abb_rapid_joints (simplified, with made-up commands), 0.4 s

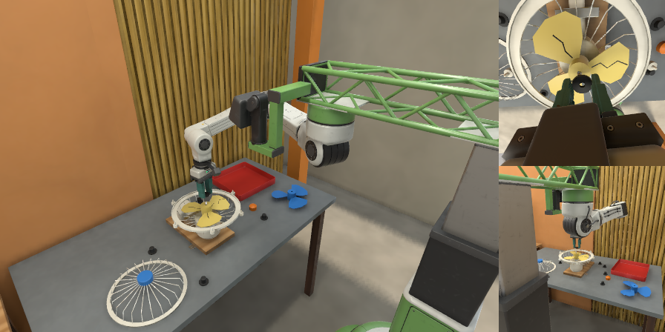R joints 23 98 -102 103 -85 76 -110, 722 208 225, 0 0 -100, 15 -99 0, 30. Torso joints 441. Base. Camera -92 765 873, 62 -62 -48, -71 -71 -1
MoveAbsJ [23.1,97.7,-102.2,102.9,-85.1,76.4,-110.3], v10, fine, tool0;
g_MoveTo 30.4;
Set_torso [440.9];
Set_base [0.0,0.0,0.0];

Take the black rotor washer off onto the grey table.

MoveAbsJ [32.1,96.6,-103.3,99.2,-85.5,76.0,-122.9], v300, fine, tool0;
g_MoveTo 0.0;
Set_torso [446.6];
Set_base [0.1,0.0,0.0];
